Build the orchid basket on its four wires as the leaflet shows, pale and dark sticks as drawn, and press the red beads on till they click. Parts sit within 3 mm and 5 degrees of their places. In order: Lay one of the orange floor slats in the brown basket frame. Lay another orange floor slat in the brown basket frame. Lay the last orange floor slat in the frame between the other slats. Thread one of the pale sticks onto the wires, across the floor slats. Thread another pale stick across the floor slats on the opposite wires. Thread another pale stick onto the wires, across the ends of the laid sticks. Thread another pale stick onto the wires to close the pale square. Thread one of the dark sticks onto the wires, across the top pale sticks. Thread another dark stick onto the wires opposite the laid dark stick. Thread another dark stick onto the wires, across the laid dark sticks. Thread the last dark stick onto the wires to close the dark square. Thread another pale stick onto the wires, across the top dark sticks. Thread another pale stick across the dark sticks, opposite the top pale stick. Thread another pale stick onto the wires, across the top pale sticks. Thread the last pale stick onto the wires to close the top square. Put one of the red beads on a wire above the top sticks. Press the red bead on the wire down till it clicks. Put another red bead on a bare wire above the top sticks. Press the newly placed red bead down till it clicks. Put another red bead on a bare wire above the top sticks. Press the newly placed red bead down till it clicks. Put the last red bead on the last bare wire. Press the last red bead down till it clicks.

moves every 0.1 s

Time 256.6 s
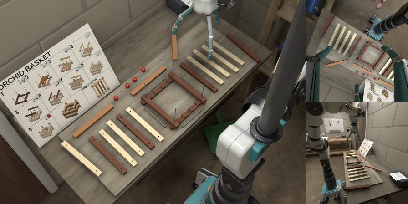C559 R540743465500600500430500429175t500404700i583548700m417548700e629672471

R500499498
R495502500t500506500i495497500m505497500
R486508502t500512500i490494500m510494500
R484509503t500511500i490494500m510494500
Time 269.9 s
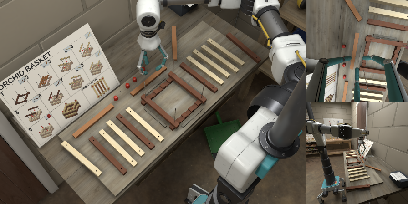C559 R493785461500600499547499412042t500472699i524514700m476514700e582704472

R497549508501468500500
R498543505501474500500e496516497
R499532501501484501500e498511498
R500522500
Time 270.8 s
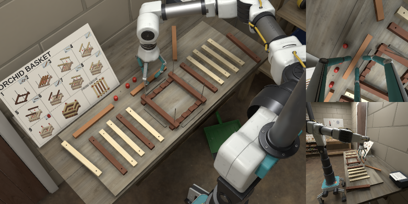C559 R493802464500600500571500430042t500472699i524514700m476514700e580711470

R500500498
R500505498
R501511497
R501515497
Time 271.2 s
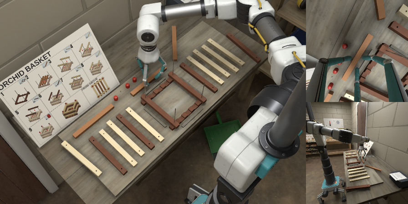C559 R493805463500600500571500429042t500472699i524514700m476514700e580712470

R501516498
R500510498
hold
R500500499
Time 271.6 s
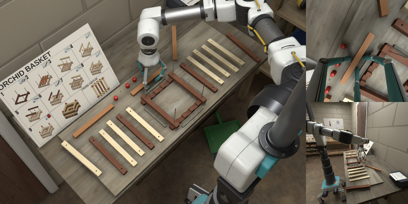C559 R493809463500600500571500429042t500472699i524514700m476514700e579714470

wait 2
Rt500506501i494496500m506496500
Rt500510499
Rt500511499
Rt500512498
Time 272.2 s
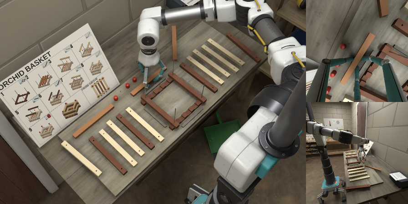C559 R493809463500600500571500429029t500481699i519511700m481511700e579715470

Rt500513496i498498499m502498499
Rt500513496i497496499m503496499
Ri496493498m504493498
Ri495489497m505489497
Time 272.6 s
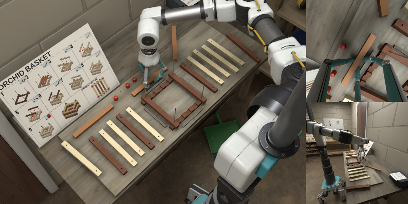C559 R493809463500600500571500429027t500485698i518513700m482513700e579715470

Ri494486497m506486497
Ri494485496m506485496
hold
hold
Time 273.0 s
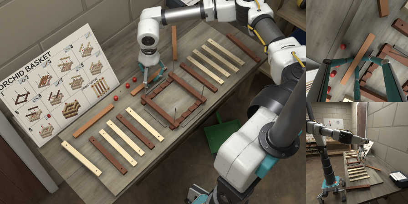C559 R493809463500600500571500429026t500482699i518509699m482509699e579715470

R500492498
R500483498
R500466499
R500452499
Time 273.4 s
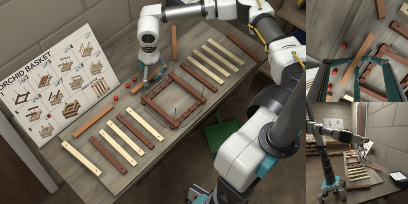C559 R493804463500600500571500429026t500481699i518509699m482509699e580712470

R500438498
R500432498500502500500
R502435496499511499500
R503442493497522499500
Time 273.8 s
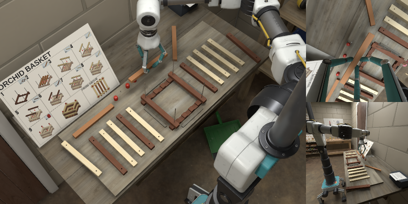C559 R493781463499600500568500426023t500480700i515508698m485508698e582703472

R506454489496529499500
R507463485496532500500e511487502
R511474479497532500500e514490502
R513482473497533500500e516493502
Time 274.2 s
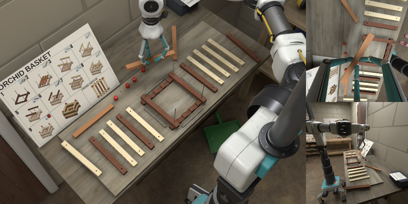C559 R496767458498600496536497407023t500480700i515508698m485508698e585698472

R516491468496534499500
R518498465495537499500
R519503463495538500500
R519507463495538500500
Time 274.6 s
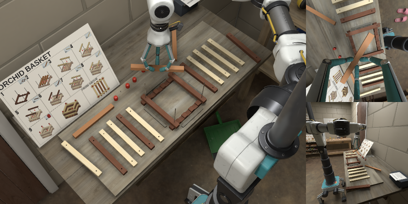C559 R502766446496600492492492401023t500480700i515508698m485508698e591698473

R518510465495537500500
R516514468495537500500
R513520473496535500500
R511527479496532499500
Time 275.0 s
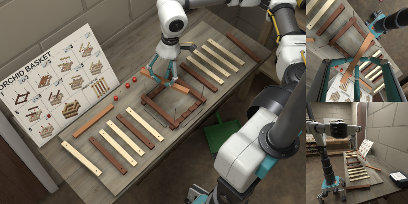C559 R507771435491599490449486415023t500480700i515508698m485508698e597701473

R507542486497524499500
R504554492497515500500
R502560496499507500500e505524496
R501557498e503522496
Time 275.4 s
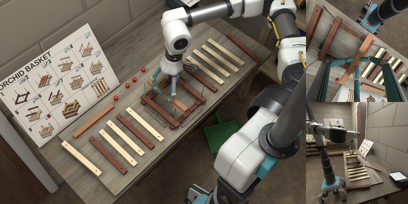C559 R509789432489599488431484429023t500480700i515508698m485508698e599709472

R500544498500501500500e501516497
R500530498
R499514499
hold
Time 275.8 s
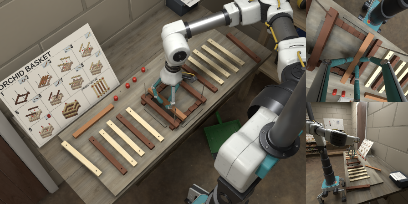C559 R509802432489599488430484430023t500480700i515508698m485508698e598714471

hold
R500499498
hold
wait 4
R500499498502500500500
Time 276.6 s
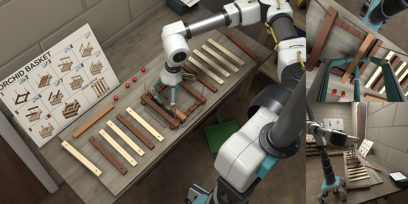C559 R509802432489599489430484430023t500480700i515508698m485508698e598714471

R500500497503500500500
R500502496503500499500
R501504498
R502505499502500499500
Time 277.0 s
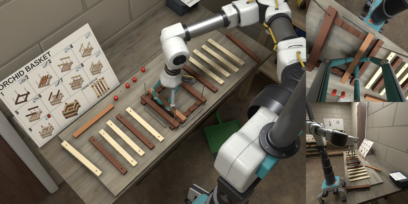C559 R509803431490599492430487430023t500480700i515508698m485508698e597714471

R501505498504500497500
R498503496507500494500
R496502496508500493500
R496502496506501494500
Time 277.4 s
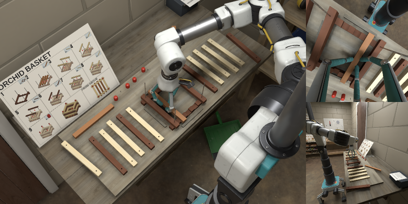C559 R509805431496600499430497429022t500480700i514508698m485508698e590715471

R498502497504501496500
R500500498502500498500
hold
hold
hold
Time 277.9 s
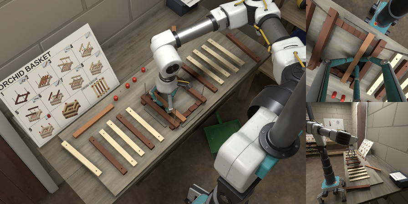C559 R509806431499600501429500429022t500480700i514508698m485508698e587715471

hold
hold
R499500498
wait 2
R500500498
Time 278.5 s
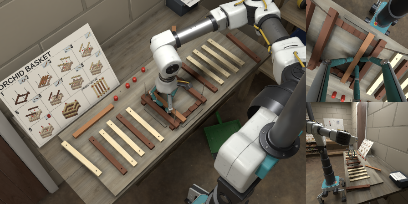C559 R509806431499600501429500429022t500480700i514508698m485508698e586715471

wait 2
Rt500492500i503502500m497502500
R500500499t500493499i505503500m495503500
Rt500493499i507504500m494504500
Rt500496500i503502500m497502500
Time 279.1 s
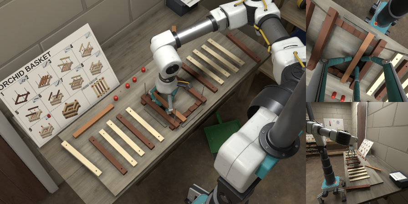C559 R509806431499600501429500429034t500473699i519511698m481511698e586715470

Rt500499501i499500501m501500501
Rt500501501i497499501m503499501
Rt500502500
hold
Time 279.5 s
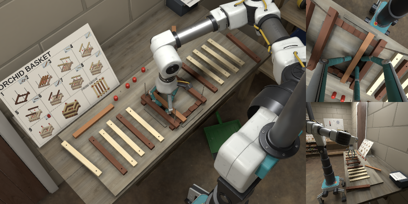C559 R509806431499600501429500429032t500473699i518510699m483510699e587715470

hold
R500493498
R500484498500499500500
R499470499500496500500
R498458498500491500500
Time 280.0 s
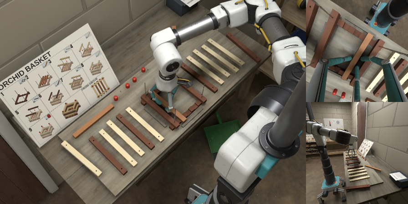C559 R509801431499600501431500428032t500473699i518510699m483510699e587713471

R492448497500483500500e497474504
R484445495500476499500e485472502
R471451492500472499500
R459460489500471499500
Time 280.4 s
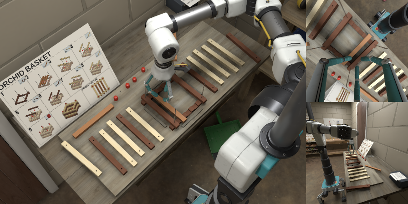C559 R504783430499600501451500413032t500473699i518510699m483510699e582704472

R447474487500469499500
R438484485500468500500
R433493484500467500500
R431497484501466500500
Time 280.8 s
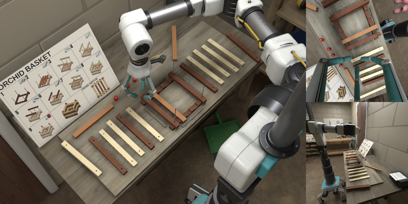C559 R483776425500600500489500401032t500473699i518510699m483510699e561701467

R431501484501466500500
R432505484501466501500
R434512484500466501500
R437520485500466501500
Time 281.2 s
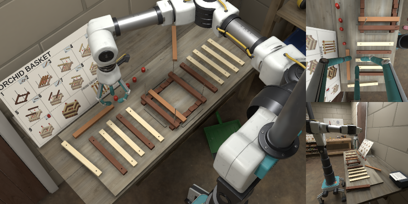C559 R458778420501600500531500405032t500473699i518510699m483510699e539702455

R445530487500467501500
R455539489501469501500
R469546493501475501500
R481547495501482501500
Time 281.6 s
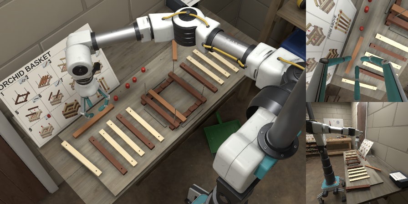C559 R441791415501600500565499424032t500473699i518510699m483510699e525708441

R491539498
R497527499500496502500
R500513499
R501505498
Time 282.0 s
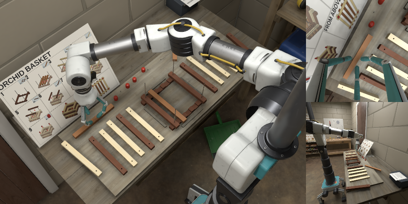C559 R438802415500600500571500429032t500473699i518510699m483510699e523714438

hold
hold
R501506498i506503500m494503500
R502512498t500499500
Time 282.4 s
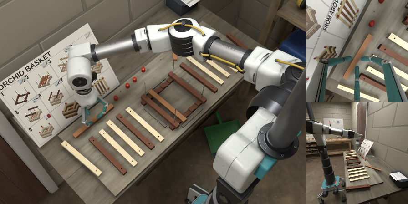C559 R438803415499600500571500429034t500473699i519511699m481511699e524714438

R502517497
R501516497
R501511498
hold
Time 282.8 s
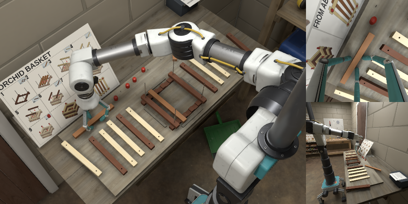C559 R439809415500600500571500429041t500472699i523513699m477513699e524717437

hold
hold
hold
Rt500507501i494497501m506497501
Rt500511499
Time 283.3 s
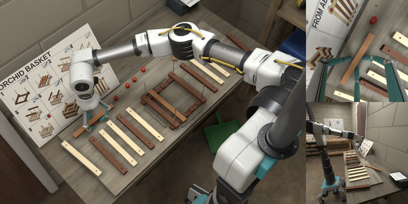C559 R439809415500600500571500429038t500474700i522513699m478513699e524718437

Rt500512498m505497500
Rt500513497
Rt500513496i498498499m502498499
Rt500514495i497495498m502495498
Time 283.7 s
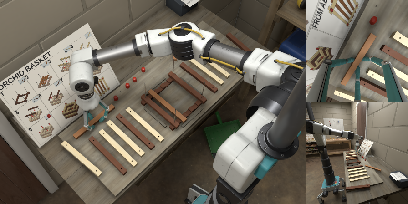C559 R439809415500600500571500429028t500485699i518513700m482513700e524718437

Rt500514495i496491497m503491497
Ri496487497m504487497
Ri494485497m505485497
Rm506485497
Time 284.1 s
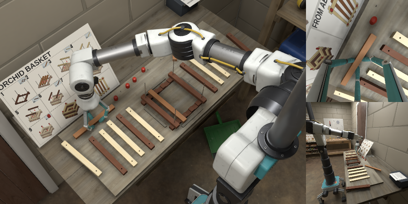C559 R439809415500600500571500429026t500485698i518512700m482512699e524718437

hold
hold
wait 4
R501491499
R501482499501499499500
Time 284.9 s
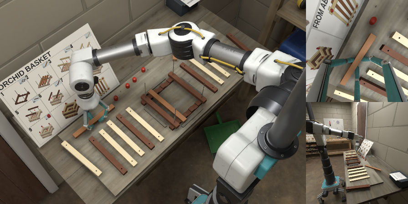C559 R439808415500600500571500429026t500483698i517511700m482511699e524717437

R504466500501496499500
R509453501500492499500
R519443506500484498500
R530440510500477497500
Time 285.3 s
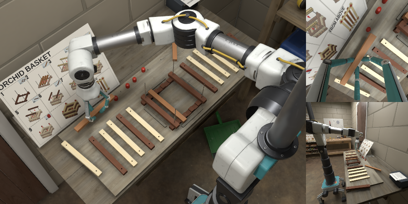C559 R443791416501600500580499440026t500483698i517511700m482511699e526709442

R542444514500473497500
R551452517500472496500
R558461520500471496500
R563468521500471496500
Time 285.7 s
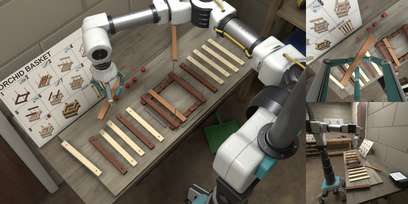C559 R462775424504600502596497471026t500483698i517511700m482511699e539699455

R566476522500471496500
R567481522500471495500
R568487523500471495500
R568491523500471495500
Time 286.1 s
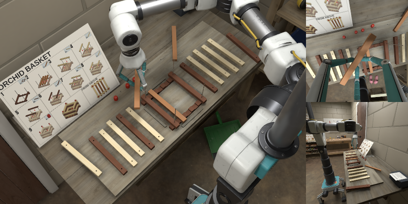C559 R487768433507600504599492507026t500483698i517511700m482511699e559695466

R568499523500471496500
R568506522500471496500e564499515
R565517521500471495500e562504511
R560528519500471495500e558507507
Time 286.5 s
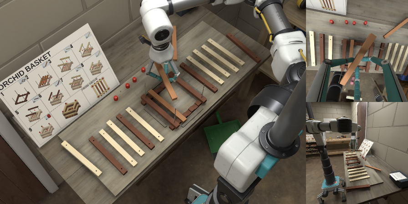C559 R511772442509599508590488542026t500483698i517511700m482511699e582694472

R550544516500472496500
R538554512500474496500
R524559507500479497500
R513557503500486498500
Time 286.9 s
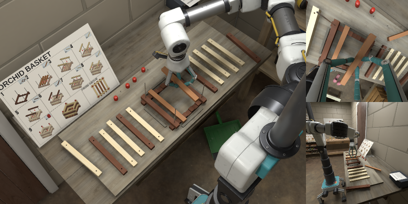C559 R524791447511599511572485567026t500483698i517511700m482511699e595701473

R506545500500493499500
R502530499
R500515498
hold
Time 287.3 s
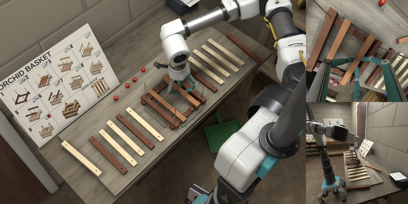C559 R525802447511599511570484570026t500483698i517511700m482511699e595707472

hold
hold
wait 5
R500500498501500499500
R500502498502499498500
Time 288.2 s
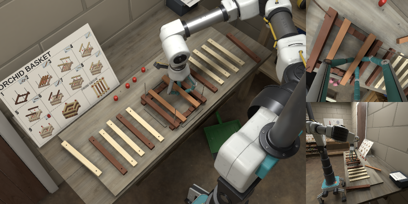C559 R525802447512599512570484570026t500483698i517511700m482511699e595707472

R499504497503498497500
R499505497503498497500
R499506496
R499506497
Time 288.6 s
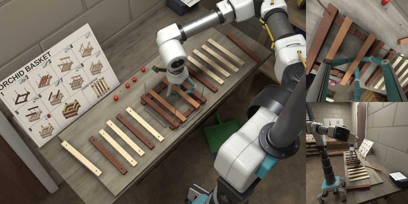C559 R525805446514598515568480571026t500483698i517511700m482511699e591708472

R500505498497500503500
R502503501493500507500
R504502502491500509500
R504502502492500508500
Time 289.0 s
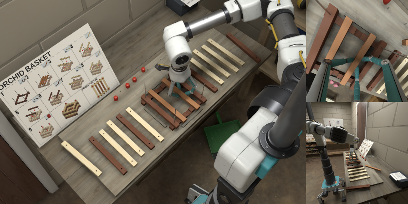C559 R525807447507600507569490572026t500483698i517511700m482510699e598709472

R502501500495500506500
hold
hold
hold
Rt500496500i506503500m494503500
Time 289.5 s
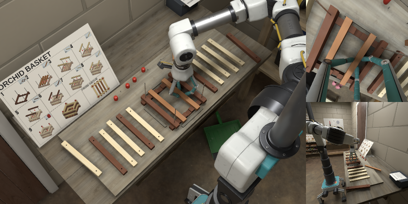C559 R525807447503600503569495572026t500483698i517511700m482510699e603709472

Rt500494500i508505500m492505500
Rt500494500
Rt500497500i504502500
Rt500501500i499499500m501500500
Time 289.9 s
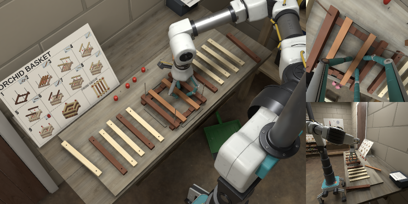C559 R525807447503600503569495572042t500477699i525516700m475515699e603709472

R500499499t500503500i497498500m503498500
hold
Rt500501501i499499500m501499500
Rt500499501
hold
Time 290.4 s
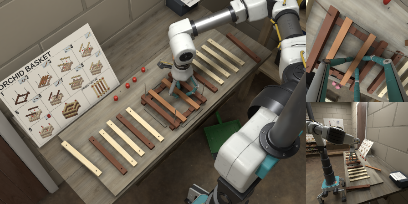C559 R525807447503600503569495572036t500479699i522513700m477513699e603709472

hold
R500493498e501495500
R500484499i501500500e504489501
R500468500500502500500
R500455502500505500500
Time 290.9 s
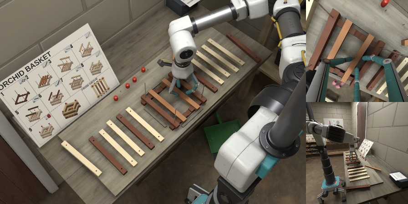C559 R525802447503600503570495572037t500478699i523513700m477513699e604706472

R499443508500510500500
R499437514500513500500
R499437525499516501500
R499442535499516501500
